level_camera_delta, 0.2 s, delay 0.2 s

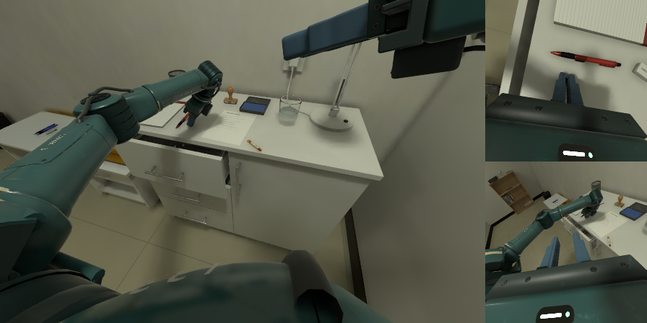R 64 43 220, -72 38 58, 66 12 75, 27. L -197 365 590, -48 87 14, 27 -1 96, 5. Camera 601, 0 70 72, 100 0 0

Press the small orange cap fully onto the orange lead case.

R500500500500500500500 L512452472497511506495
